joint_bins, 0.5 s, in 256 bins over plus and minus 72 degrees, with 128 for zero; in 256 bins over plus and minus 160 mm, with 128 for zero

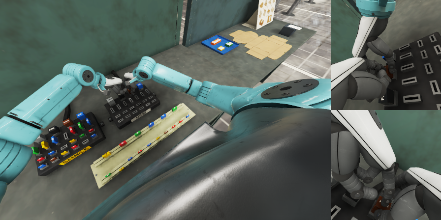R joints 43 28 -39 95 30 -67 43, 574 -147 67, 5 26 -96, 100 1 6, 18, tips 15 31 124, 23 64 125, 7 64 125. L joints 77 1 -78 58 71 -57 -5, 552 -82 82, -4 6 -100, -51 86 7, 0, tips 33 -78 95, 29 -113 120, 6 -40 64. Torso joints 347. Base. Camera 107 -41 529, 43 -33 -84, -61 -80 0

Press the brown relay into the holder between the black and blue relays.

129 128 128 131 128 125 129 65 128 112 133 129 138 130 129 138 131 132 139 130 149 127 120 138 0 128 128 128 128 130 129 128 128 128 128 128 128 128
